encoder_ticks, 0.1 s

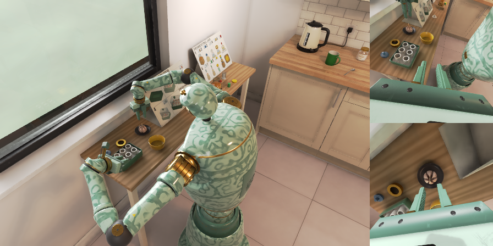R joints 115 20 -112 70 -100 92 -139, 611 -137 923, 1 1 -100, -38 -92 -1, 30. L joints 40 81 -20 120 -70 81 98, 404 246 1022, 3 -82 -57, -100 -4 -1, 26. Torso joints 246. Base. Camera -282 815 1983, 39 -64 -66, -85 -52 0
3355,2276,773,2846,910,3100,463,30,2508,2973,1816,3416,1246,2975,3160,26,246,0,0,2048

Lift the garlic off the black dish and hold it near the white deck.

3324,2270,772,2838,902,3071,478,30,2507,2974,1816,3417,1247,2974,3160,26,246,0,0,2048
